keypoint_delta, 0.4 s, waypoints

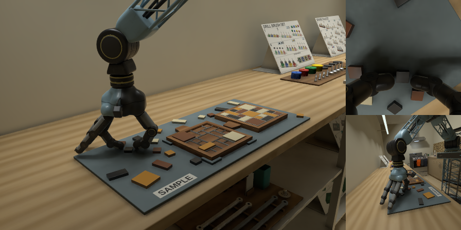R -134 359 719, 0 100 0, -100 0 5, 24, tips 0 -26 158, 30 124 158, 0 21 160, -30 123 157. Camera 376, -1 35 94, 100 3 0

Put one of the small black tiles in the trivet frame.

R500500500489500500510500499t500506500i500501499m500495500r500501499
